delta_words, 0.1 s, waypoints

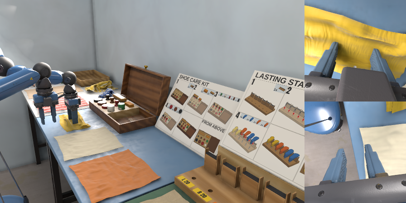R -468 448 1103, 0 100 -1, 84 0 54, 37. L -428 531 1322, 0 100 0, 54 0 -84, 64. Base. Camera 548, 0 31 95, 100 0 0

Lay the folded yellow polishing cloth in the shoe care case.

R right 0 tipright 1 L down 1 tipaway 0 B500500500
